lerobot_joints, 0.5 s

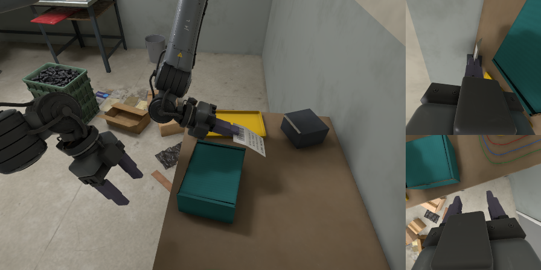R joints 10 12 -33 111 -61 -81 79, 428 -25 195, 44 16 -88, 33 -94 0, 59. L joints 72 34 -130 99 -18 -92 66, 525 280 173, 82 46 -34, -30 -17 -94, 0. Torso joints 605. Base. Camera 729 -185 651, -39 59 -70, 83 56 1
{"right_j1.pos": 10.2, "right_j2.pos": 11.7, "right_j3.pos": -33.5, "right_j4.pos": 111.1, "right_j5.pos": -61.4, "right_j6.pos": -81.3, "right_j7.pos": 79.3, "right_grip.pos": 63, "left_j1.pos": 72.0, "left_j2.pos": 33.8, "left_j3.pos": -129.6, "left_j4.pos": 99.2, "left_j5.pos": -18.1, "left_j6.pos": -91.8, "left_j7.pos": 66.2, "left_grip.pos": 0, "t1.pos": 605.3, "forward.pos": 0.0, "left.pos": 0.0, "turn_left.pos": 0.0}

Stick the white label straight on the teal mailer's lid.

{"right_j1.pos": 10.3, "right_j2.pos": 11.8, "right_j3.pos": -33.6, "right_j4.pos": 111.1, "right_j5.pos": -61.3, "right_j6.pos": -81.2, "right_j7.pos": 79.3, "right_grip.pos": 63, "left_j1.pos": 69.0, "left_j2.pos": 24.9, "left_j3.pos": -128.7, "left_j4.pos": 103.2, "left_j5.pos": -23.5, "left_j6.pos": -98.9, "left_j7.pos": 68.8, "left_grip.pos": 0, "t1.pos": 605.4, "forward.pos": 0.0, "left.pos": 0.0, "turn_left.pos": 0.0}
